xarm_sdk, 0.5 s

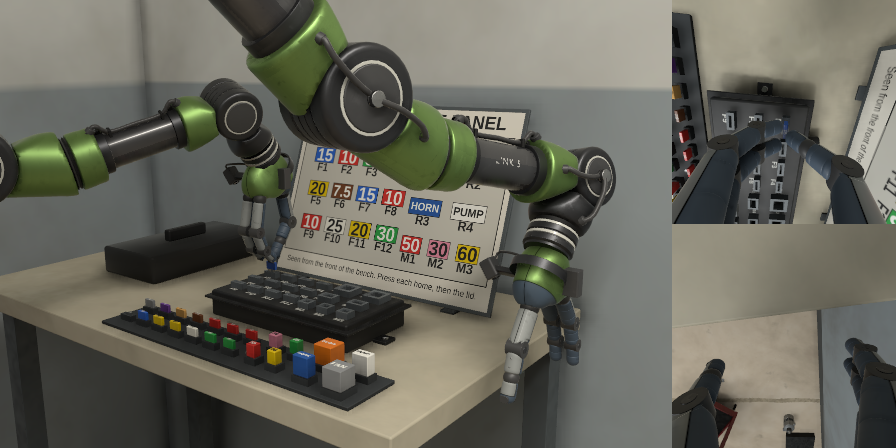R 569 -399 5, 0 0 -100, 100 0 0, 126, tips 0 -75 146, 12 74 147, -12 74 147. L 561 52 83, 0 0 -100, 100 3 0, 3, tips 0 10 145, 12 -10 146, -12 -9 147. Base. Camera -225 -773 376, 73 64 -22, 66 -75 -1
right.set_servo_cartesian([568.7, -399.3, 5.1, -179.9, -0.1, 90.0])
right.set_gripper_position(850)
right.move_thumb(0.0, -74.8, 145.6)
right.move_index(11.5, 73.6, 146.7)
right.move_middle(-11.5, 73.6, 146.7)
left.set_servo_cartesian([560.8, 52.1, 83.3, 179.9, -0.1, 91.9])
left.set_gripper_position(18)
left.move_thumb(0.0, 10.5, 145.3)
left.move_index(11.5, -9.7, 146.1)
left.move_middle(-11.5, -9.0, 146.6)
base.move(0.0, 0.0, 0.0)

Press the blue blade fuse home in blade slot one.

right.set_servo_cartesian([568.6, -399.3, 5.0, -179.9, -0.1, 90.0])
left.set_servo_cartesian([561.1, 52.7, 74.3, 179.9, -0.1, 91.9])
left.set_gripper_position(0)
left.move_thumb(0.0, -3.4, 140.3)
left.move_index(11.5, 0.9, 143.2)
left.move_middle(-11.5, 3.1, 142.8)
